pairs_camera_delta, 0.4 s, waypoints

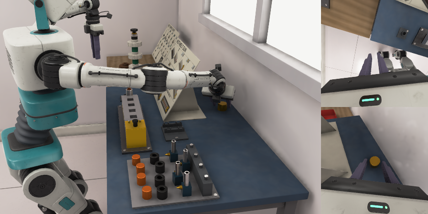R 280 -15 1435, 28 36 89, 92 16 -35, 56. L -328 -261 1612, 1 90 43, 56 35 -75, 21. Base. Camera 627, -1 -90 -43

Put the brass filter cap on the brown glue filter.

R: position x=+5 y=+6 z=+16 rotation rx=+0.0 ry=+0.2 rz=-0.1 | L: position x=+0 y=+0 z=+0 | base forward=+0 left=+0 turn_left=+0.0
